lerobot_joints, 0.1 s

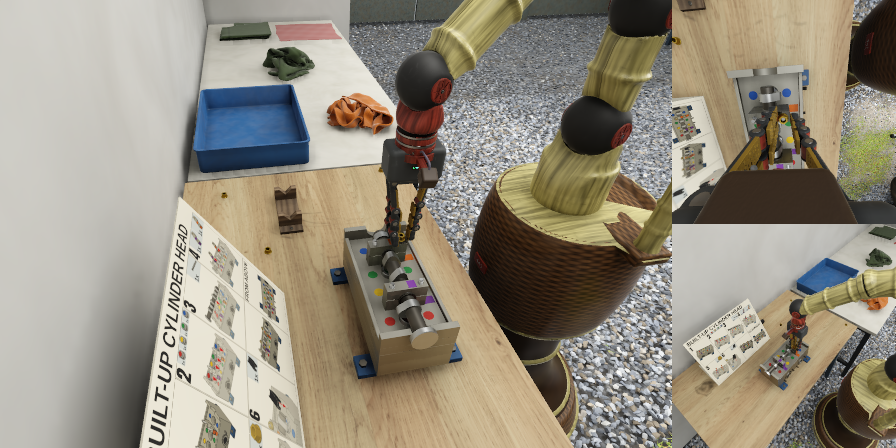R joints -17 -1 27 104 0 49 109, 486 143 162, 0 0 -100, -100 2 0, 20. Torso joints 161. Base. Camera 722 709 659, -15 -76 -63, -98 18 1
{"j1.pos": -17.4, "j2.pos": -1.1, "j3.pos": 27.4, "j4.pos": 104.1, "j5.pos": -0.3, "j6.pos": 49.4, "j7.pos": 109.0, "grip.pos": 15, "t1.pos": 161.0, "forward.pos": 0.0, "left.pos": 0.0, "turn_left.pos": 0.0}

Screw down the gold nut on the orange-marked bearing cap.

{"j1.pos": -17.3, "j2.pos": -1.2, "j3.pos": 27.4, "j4.pos": 104.1, "j5.pos": -0.3, "j6.pos": 49.4, "j7.pos": 80.5, "grip.pos": 15, "t1.pos": 161.0, "forward.pos": 0.0, "left.pos": 0.0, "turn_left.pos": 0.0}
